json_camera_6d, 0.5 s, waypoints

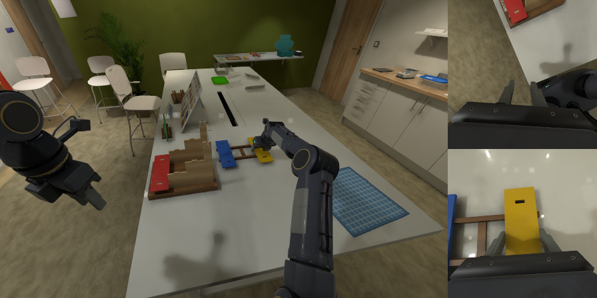R 192 -3 985, -10 35 93, 98 -12 16, 69. L -288 114 400, 5 70 71, 96 17 -23, 34. Base. Head -21 38. Camera 619, 0 -79 -61
{"right": {"position": [0.192, -0.003, 0.985], "rotation": [-0.166, -0.928, 0.335, 0.981, -0.120, 0.155], "gripper": 0.069}, "left": {"position": [-0.288, 0.114, 0.400], "rotation": [0.284, -0.692, 0.664, 0.958, 0.172, -0.231], "gripper": 0.034}, "base": [0.000, 0.000, 0.000], "head": [-0.369, 0.655]}

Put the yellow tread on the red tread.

{"right": {"position": [0.188, -0.028, 0.964], "rotation": [-0.171, -0.925, 0.339, 0.980, -0.123, 0.158], "gripper": 0.059}, "left": {"position": [-0.288, 0.114, 0.400], "rotation": [0.284, -0.692, 0.663, 0.958, 0.172, -0.231], "gripper": 0.034}, "base": [0.000, 0.000, 0.001], "head": [-0.369, 0.655]}
